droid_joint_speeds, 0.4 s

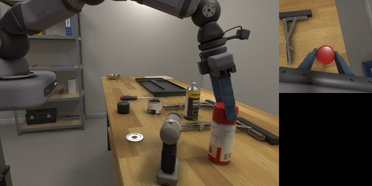R joints 20 54 55 0 53 0, 665 -219 158, 29 -10 -95, -34 -94 0, 64. Torso joints 922. Camera 308 -626 327, 23 94 -24, 97 -24 2

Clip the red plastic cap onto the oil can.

[0.00, 0.00, -0.01, 0.00, 0.01, 0.00, 0.24, 0.002]
